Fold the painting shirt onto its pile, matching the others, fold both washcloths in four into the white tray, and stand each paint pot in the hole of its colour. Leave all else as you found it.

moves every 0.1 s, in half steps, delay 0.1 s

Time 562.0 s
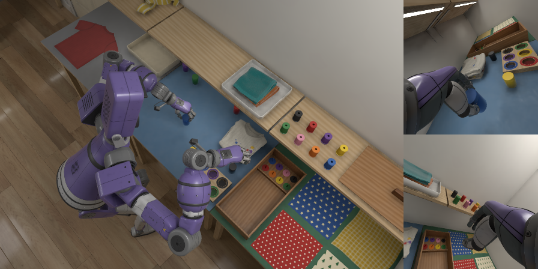C562 R537787374539592511588460524030t515524625i521569625m504569625r487570622e488797301 L482871469513599496403513522034t515478624i524430625m506429625r489457556e390821519

R498504499e523540526 Le498532496
hold
hold
hold
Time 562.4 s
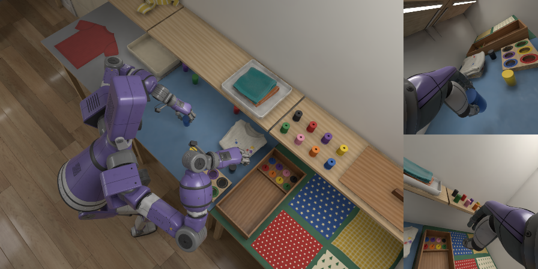C562 R537790374539591512588459524030t515524625i521569625m504569625r487570622e493806306 L482873470514599497404514522034t515478624i524430625m506429625r489457556e390828519

hold
hold
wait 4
L510498483
L522500462
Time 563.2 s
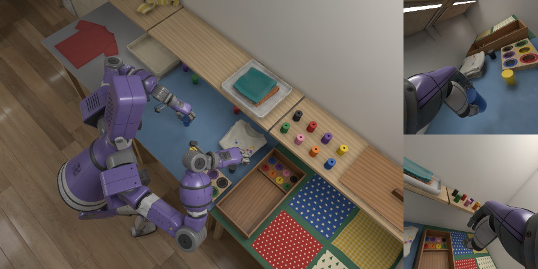C562 R537790374539591512588459524030t515524625i521569625m504569625r487570622e493806306 L482873470513599497403514522034t515478624i524430625m506429625r489457556e390828519

L534500438502498501500
L539502427
L542502420502498501500
L540502420502498501500
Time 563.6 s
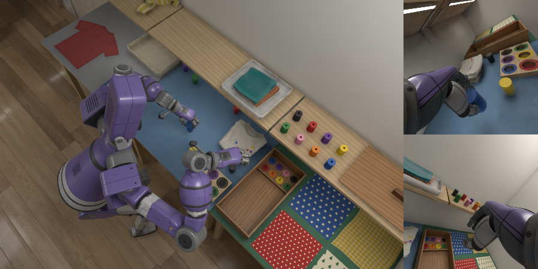C562 R537790374539591512588459524030t515524625i521569625m504569625r487570622e493806306 L488873459513599497403513522034t515478624i524430625m506429625r489457556e402840514

L538504419502498501500
L536504418502498501500
L538506412e589538438
L538510405e583532432
